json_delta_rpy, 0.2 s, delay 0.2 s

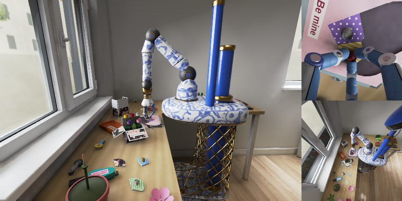R 341 -32 29, 0 0 -100, 100 7 0, 11, tips 0 -13 146, 12 7 146, -12 7 146. Base. Camera 176 1044 445, 13 -96 -26, -99 -13 -2

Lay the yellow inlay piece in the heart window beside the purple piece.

{"arm": {"position": {"x": 0.1, "y": 0.2, "z": 0.8}, "grip": 0.10, "thumb": {"thumb_x": 0.0, "thumb_y": -3.1, "thumb_z": 1.0}, "index": {"index_x": 4.4, "index_y": 2.3, "index_z": 1.5}, "middle": {"middle_x": -3.5, "middle_y": 2.3, "middle_z": 1.3}}}
